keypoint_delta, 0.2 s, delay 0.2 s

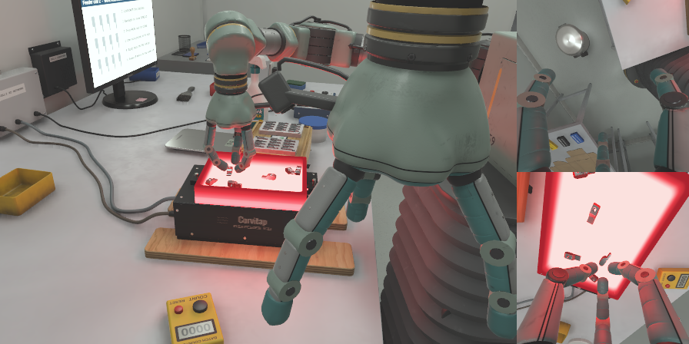R -43 344 728, 1 100 6, -24 6 -97, 18, tips 0 -17 146, 15 9 146, -15 8 146. L 90 191 231, 0 100 0, 5 0 100, 142, tips 0 82 147, 71 -41 147, -71 -41 147. Base. Camera 517, 1 45 89, 100 -2 0

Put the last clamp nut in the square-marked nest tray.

R502507506518503480473499497i499500500m500500500 L500500500500500500500500500 B500500500
